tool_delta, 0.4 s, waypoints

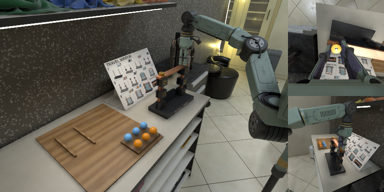R 246 370 1064, 0 100 -1, -50 -1 -87, 27. Base. Camera 625, 1 50 87, 100 -1 0

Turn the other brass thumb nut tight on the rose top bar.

R500500500499500500511 B500500500
